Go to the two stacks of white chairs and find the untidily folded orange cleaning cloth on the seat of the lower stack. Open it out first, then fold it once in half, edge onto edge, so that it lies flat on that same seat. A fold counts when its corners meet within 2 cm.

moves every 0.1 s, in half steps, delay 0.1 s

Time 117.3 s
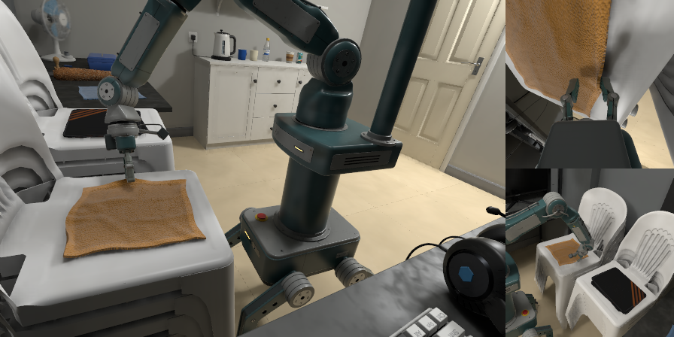C526 R434586400520591463458542580035

R497470510507500504500
R502454501519500510505
R512446486526500514500
R523448474527502513503
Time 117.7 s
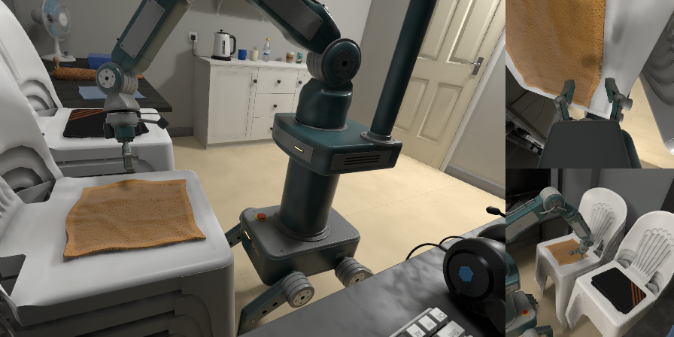C526 R434577400513596474455529585045

R540460456522502510500
R556472439514504508500
R567480432511504506500
R568480430510504503503
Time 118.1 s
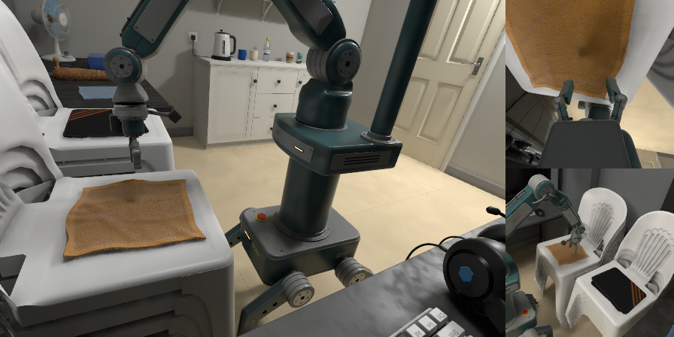C526 R443571390507599485456516588048

R568480430508506502500
R567480432507506504500
R567480432509504505500
R566478429510504503504
